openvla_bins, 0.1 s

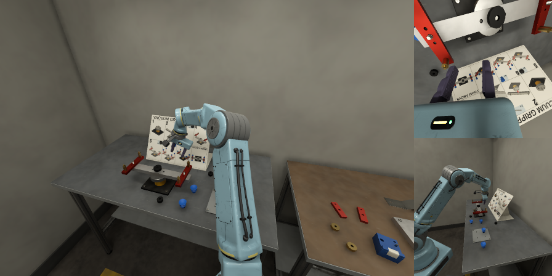R -170 61 811, -35 80 49, -91 -42 3, 48. Base. Camera 664, 0 -87 -50

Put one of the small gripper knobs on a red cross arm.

145 131 132 134 113 111 169 128 128 128
